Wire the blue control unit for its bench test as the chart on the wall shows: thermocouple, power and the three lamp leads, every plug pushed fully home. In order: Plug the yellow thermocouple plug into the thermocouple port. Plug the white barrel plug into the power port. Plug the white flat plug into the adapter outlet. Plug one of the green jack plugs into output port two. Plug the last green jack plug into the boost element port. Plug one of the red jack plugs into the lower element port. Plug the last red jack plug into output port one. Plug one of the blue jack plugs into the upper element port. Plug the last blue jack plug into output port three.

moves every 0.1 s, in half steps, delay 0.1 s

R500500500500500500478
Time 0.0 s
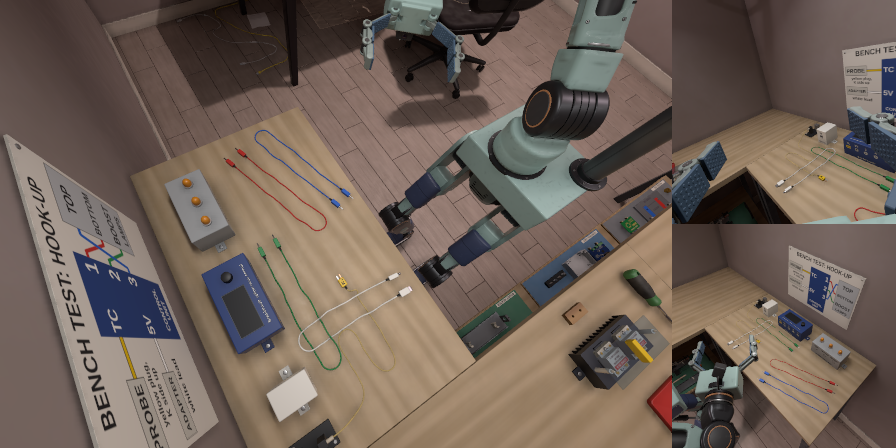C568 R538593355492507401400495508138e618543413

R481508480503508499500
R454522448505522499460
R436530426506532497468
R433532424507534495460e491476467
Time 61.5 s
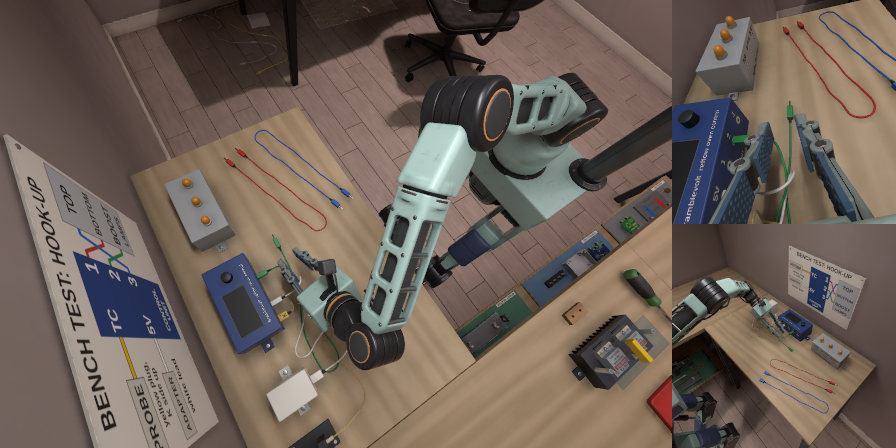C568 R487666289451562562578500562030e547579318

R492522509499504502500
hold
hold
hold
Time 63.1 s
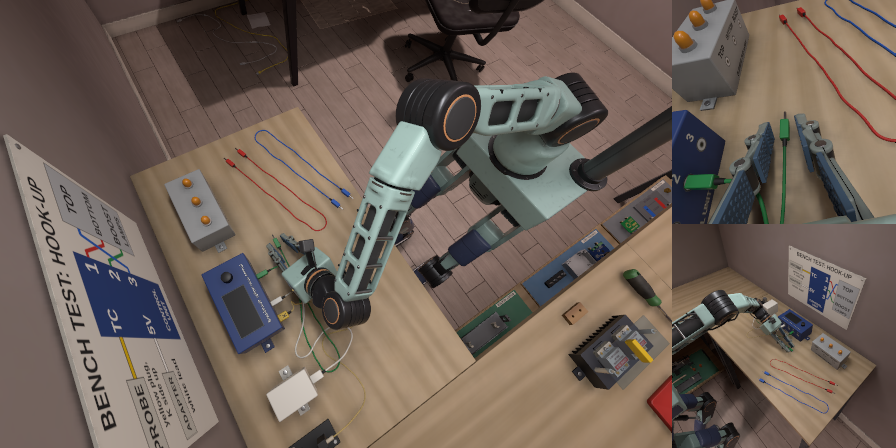C568 R477681303449561560576500565030e542586325

R498508503501500498490
R498508503501500498472
R502508504
hold
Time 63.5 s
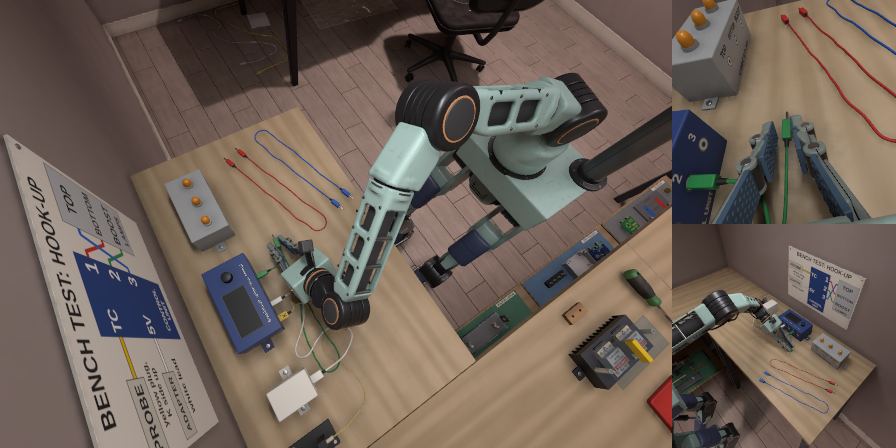C568 R477681303448561560576500565017e541586325

hold
hold
hold
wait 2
R516492488
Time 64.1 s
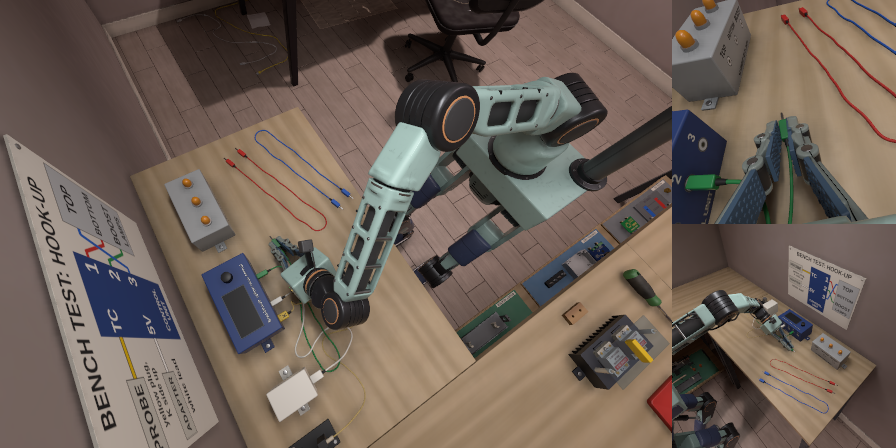C568 R477681303448561560576500565010e541586325

R525476477
R514450483500496500500
R500440504498490499500
R485452530498478499500
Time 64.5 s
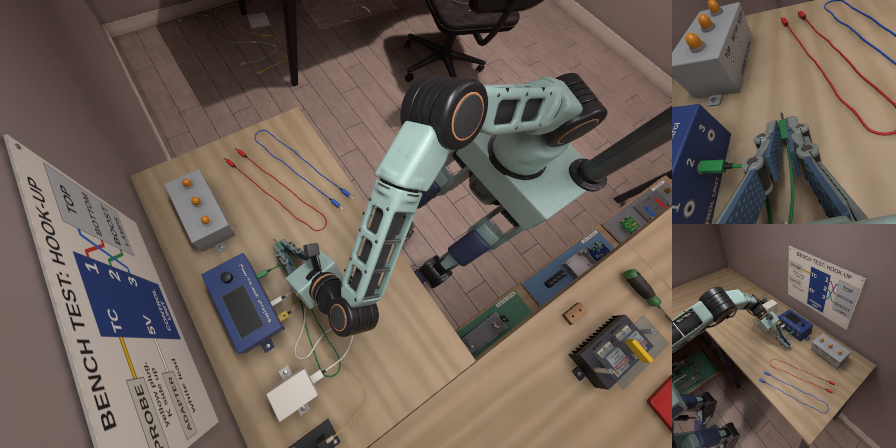C568 R480676300448561559575500566010e543582324

R476476546500468500500
R475492552500464500500
R474496550500464500500
R475498548500464500500e511460573
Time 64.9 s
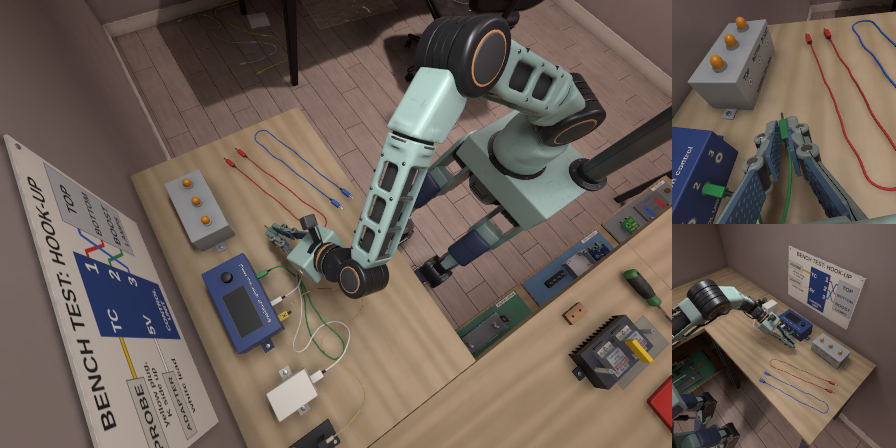C568 R475669308436561546559500581010e546569337

R476498551499464497500
R476498551499464497500
R476498551500462500500
R476498551500462500500
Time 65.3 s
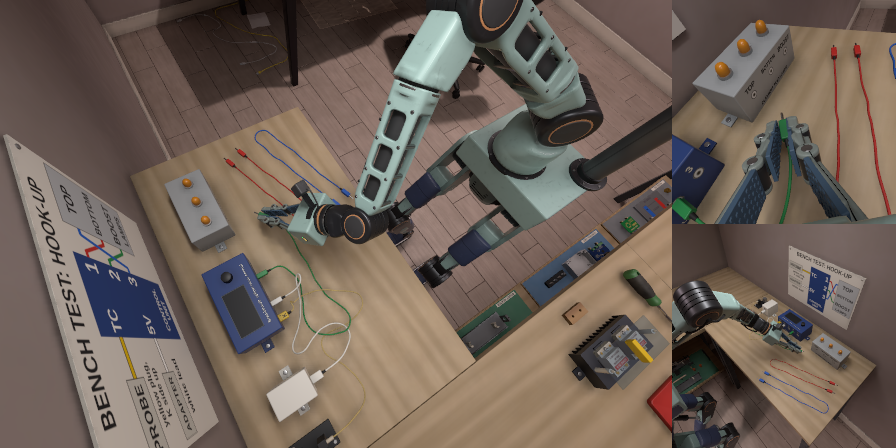C568 R469669319426562527534500594010e548561352

R477498549498464499500
R475498548498464499500
R476500551498462499500
R476498551500462500500
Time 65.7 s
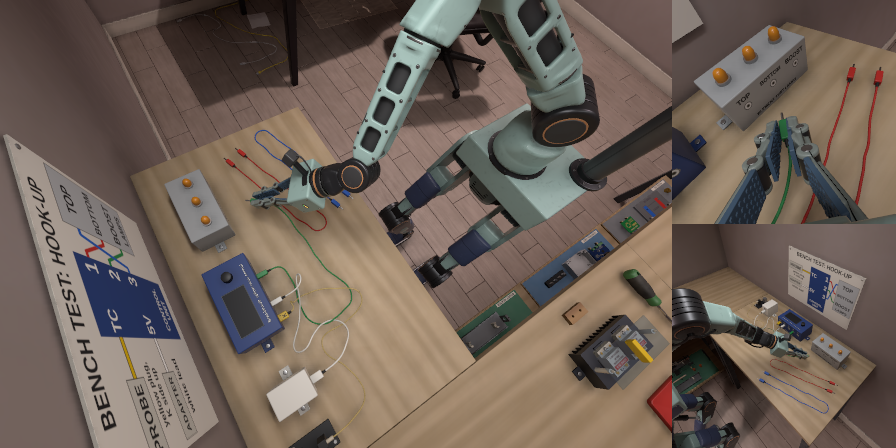C568 R464668330421562505507500600010e553556368

R477498549500462500500
R475498548498462499500
R475498548497462501500
R475498548499462502500
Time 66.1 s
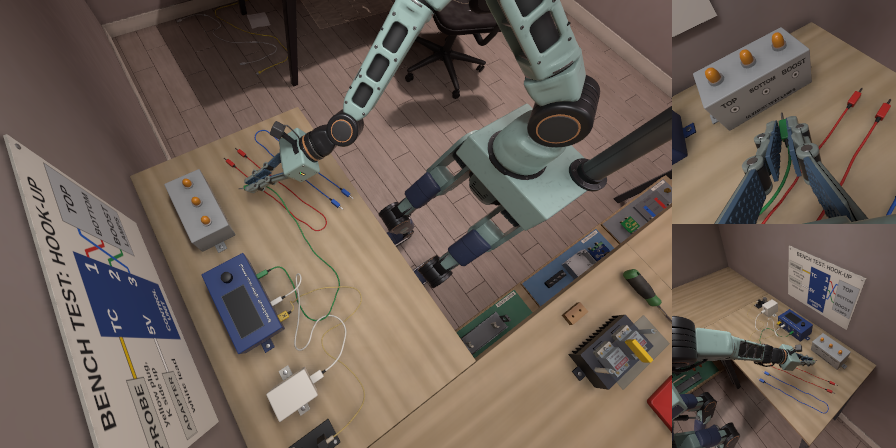C568 R458668340424562483478500598010e558558387

R471502546499464502500
R463512532497470501500
R454520515499476502500
R456520496499488502500
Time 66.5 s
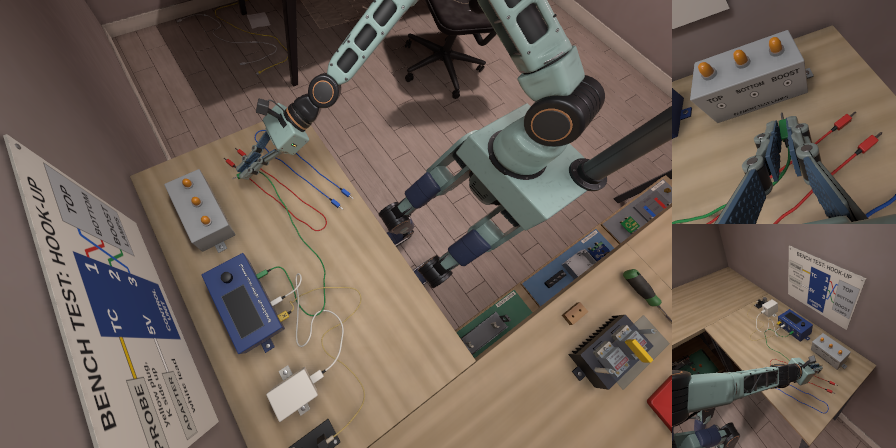C568 R452668350431562463453501588010e561571408

R463512484
R478506485
hold
R500498500500500500500
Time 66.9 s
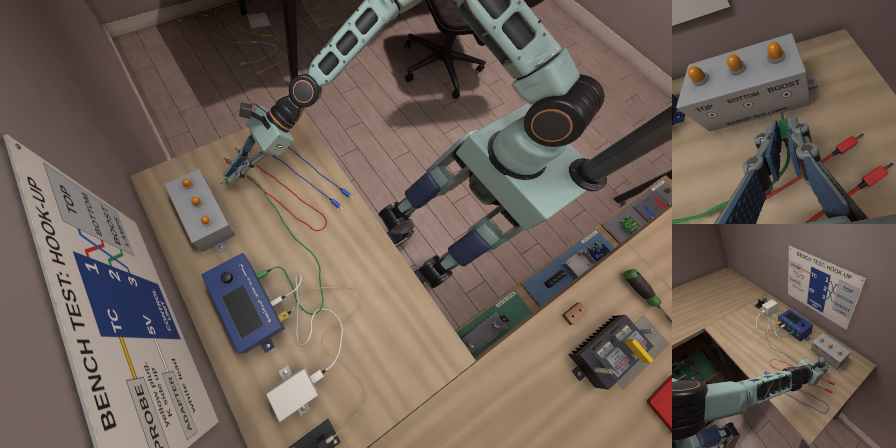C568 R444672348433561459448501586010e557579408

hold
hold
R488498505499500502500
R474496508500500504500
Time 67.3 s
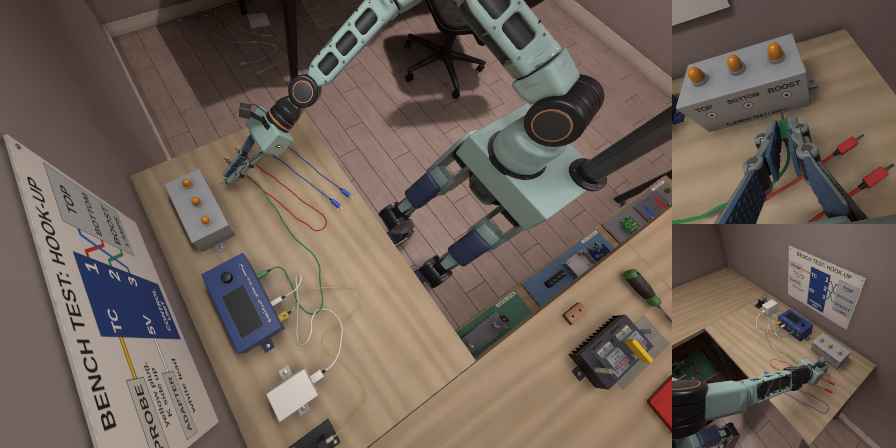C568 R444671348433561459448501586010e557579407

R473498503
R480498495
R490500494
R497500498
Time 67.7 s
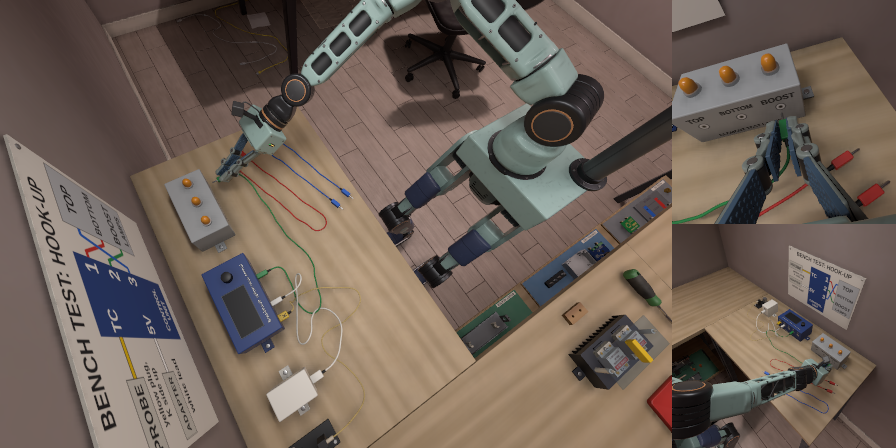C568 R439671349432560459448500586010e555581407

hold
hold
R493498496
R486498492
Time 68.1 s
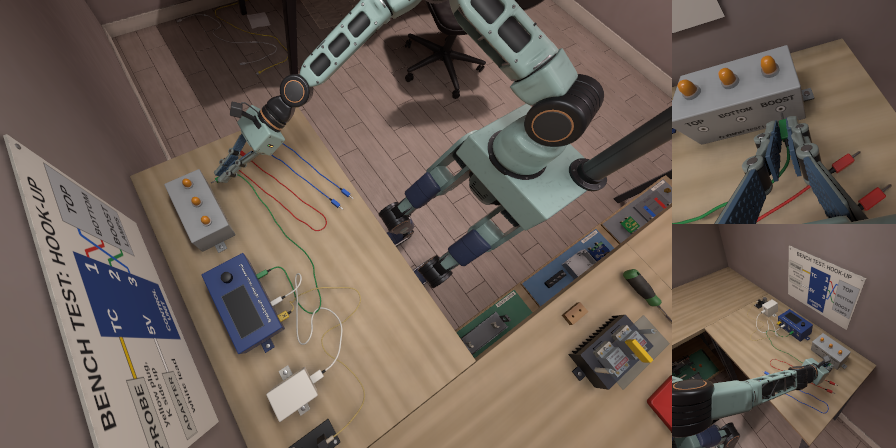C568 R438671348431560459448500586010e554581406

R483500490498500499500
R486500492
R489498496499500502500
hold
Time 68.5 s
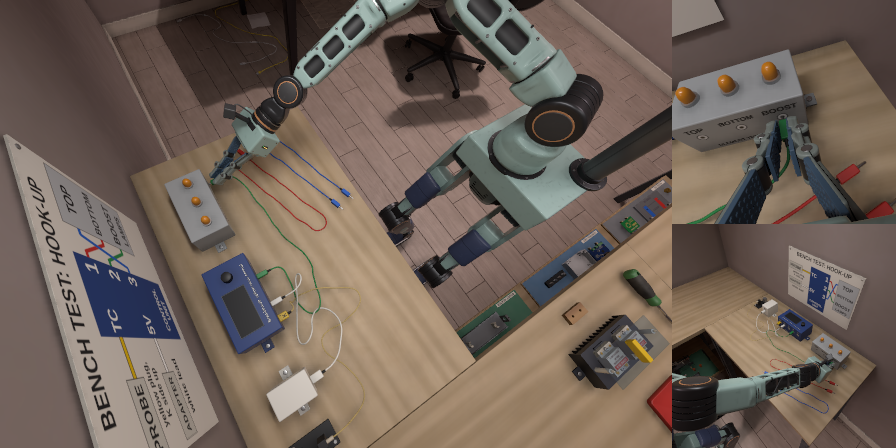C568 R435671346432560458448501586010e552583404

hold
R492496498
R485494494500500504500
R482494492
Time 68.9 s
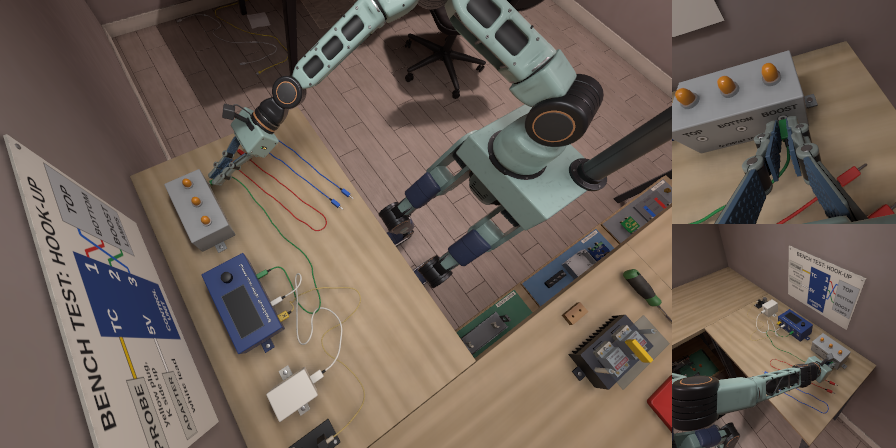C568 R435671346432560458448501585010e552583404

R478492490
R481490489497502505500
R476490489
hold
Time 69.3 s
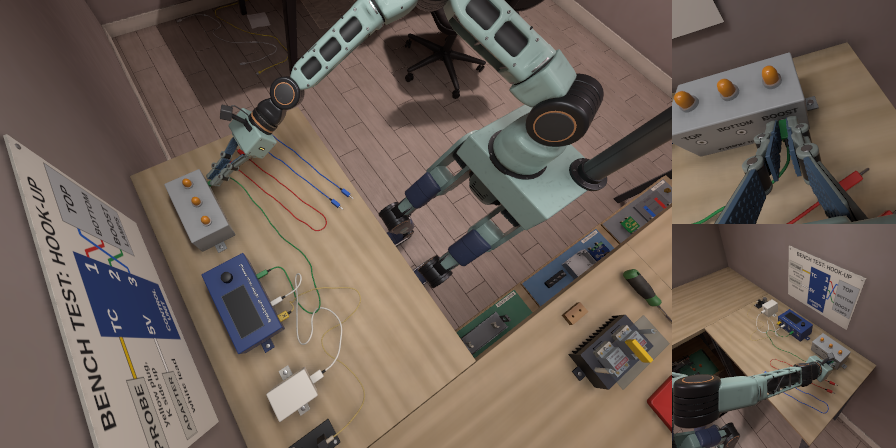C568 R434671346432560458448501585010e551583403

R478490490
R483492493
R489494496499500506500
R496496500500500504500
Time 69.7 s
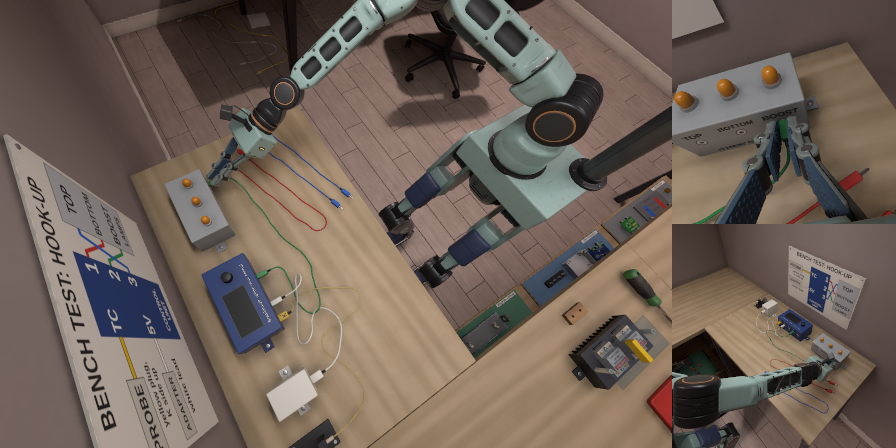C568 R434671346432560458448501585010e551583403

R499496502501500503500
R502496501
hold
hold
R501498503500500500514
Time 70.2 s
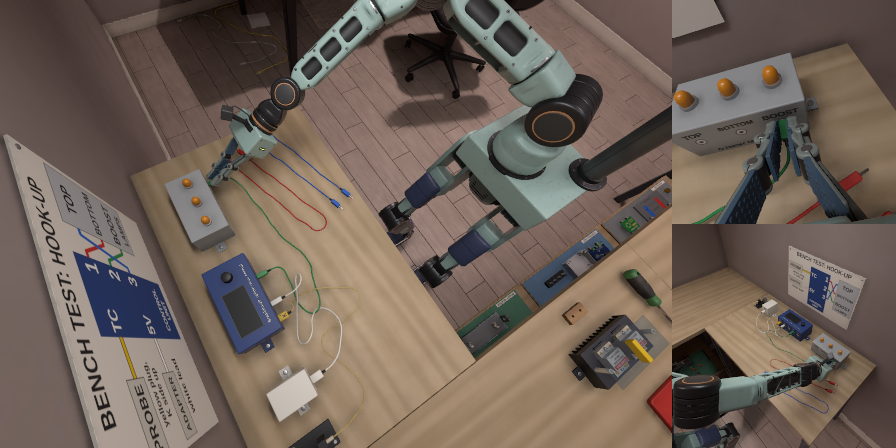C568 R434671346432560458448500585010e551583403

hold
R502500501
hold
R510494503
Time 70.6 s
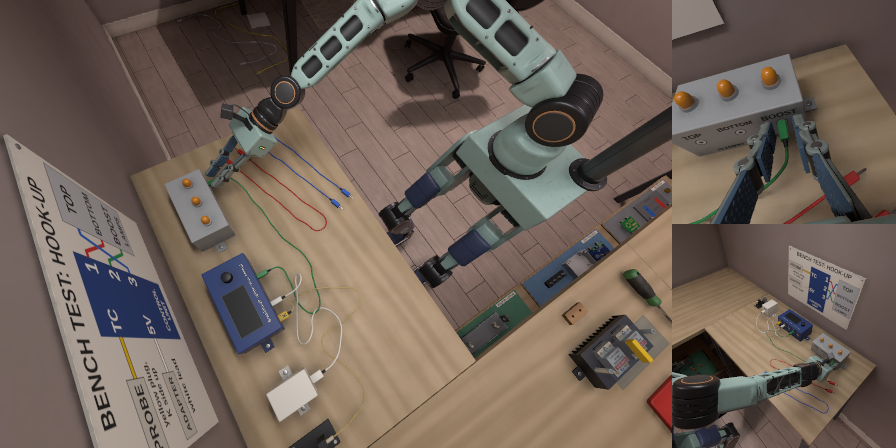C568 R434670346432560458448500585024e551583403

R523478513
R537460524
R551448532
R543456525
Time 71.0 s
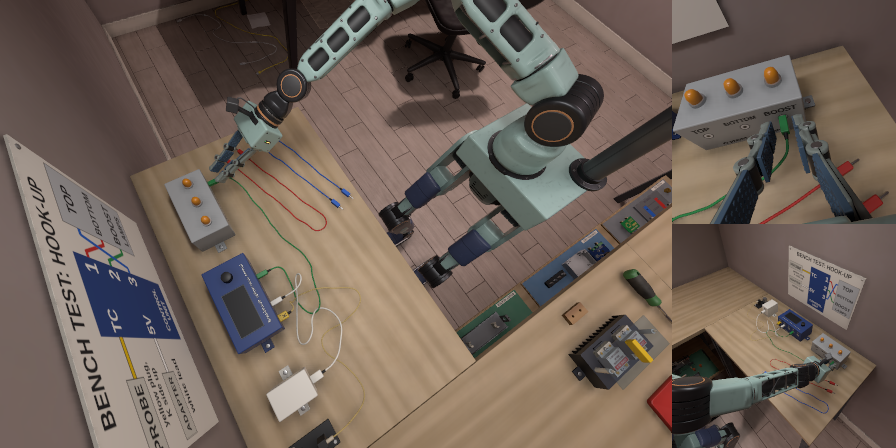C568 R439666349432560458448500585024e556578406

R521478512498500499500
hold
hold
hold
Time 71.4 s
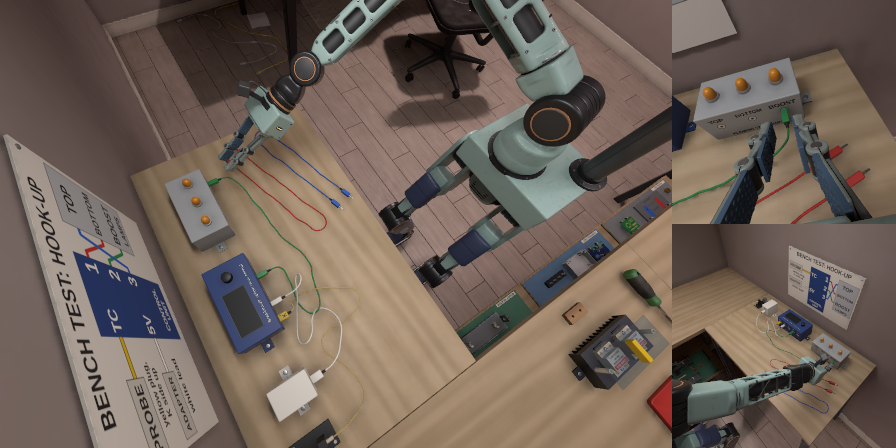C568 R444660352432560458448501585024e562573410

R504500500501516503500
R508502498501532503500
R510502494502538501500
R508502498502540501503e484440412
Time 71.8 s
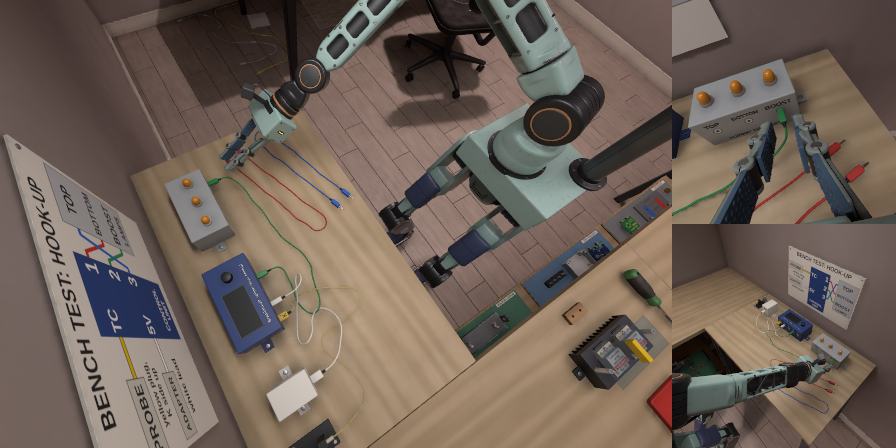C568 R445661352427559466458500591024e561568405

R507500500501538503503
R508500498501538503500e483458409
R510502499502540501500
R508500498502538501500
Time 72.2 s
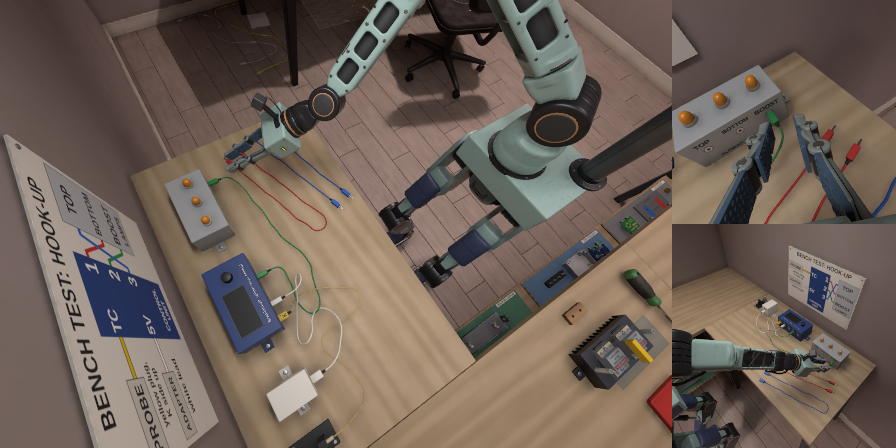C568 R447661351419558488486500599027e558558388

R510502499502538501500
R508502498502540501500
R507502495502538501500
R509504496501538503503
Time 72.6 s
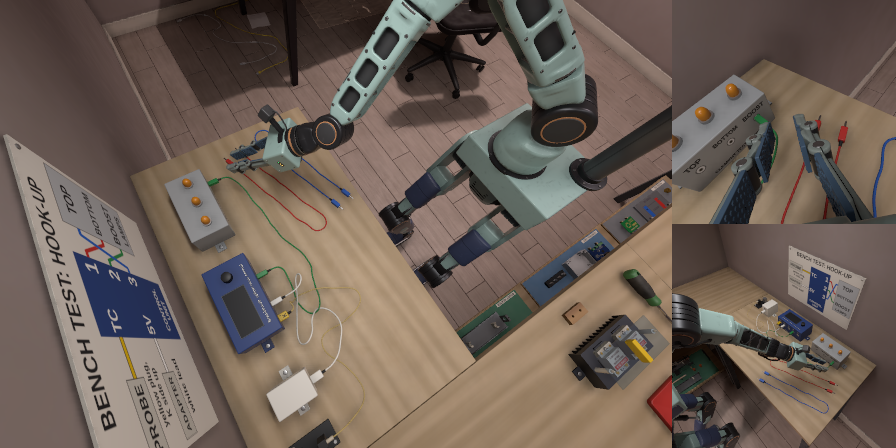C568 R450662351419557512515500599027e555554370

R510506499501538503503
R506508497502538501500
R505512499502538501500
R504518500501536503500
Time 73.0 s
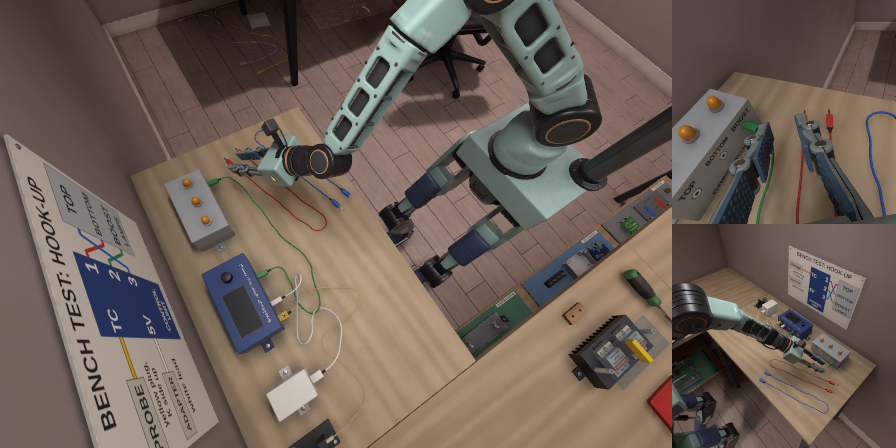C568 R451663350425556535542500591030e551557359

R495534509501528503500
R484548516502518501500
R486536513500510500500
hold
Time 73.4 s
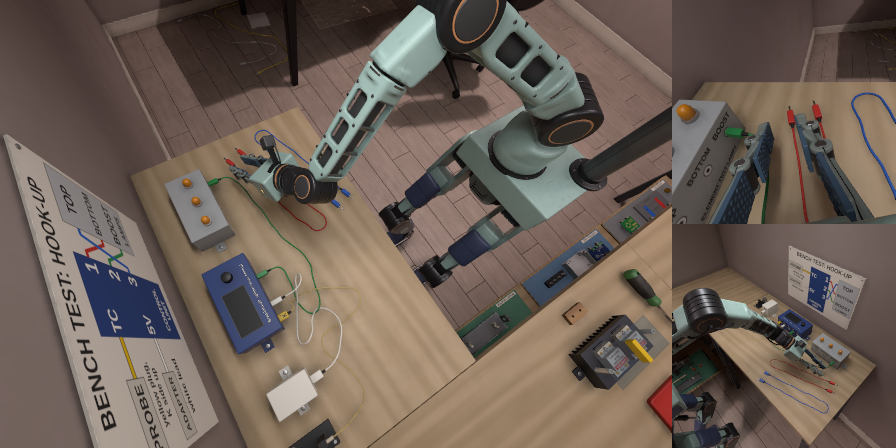C568 R450670352434555551561500579030e544567353

hold
hold
R488512514
R475522527
